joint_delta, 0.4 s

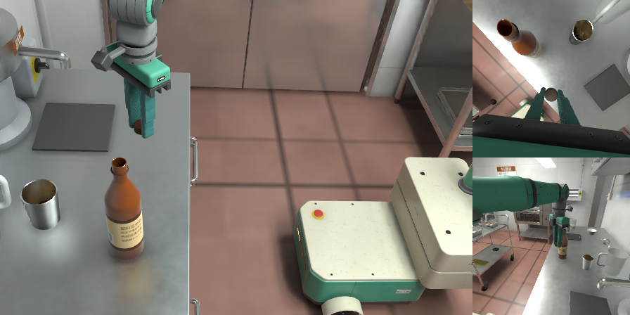R joints 9 93 -89 81 93 -92 -150, 653 328 206, 0 0 -100, 66 -75 0, 30. Camera 572 1149 911, -10 -72 -69, -99 6 8

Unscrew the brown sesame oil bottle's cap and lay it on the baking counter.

R514431447513441562530470
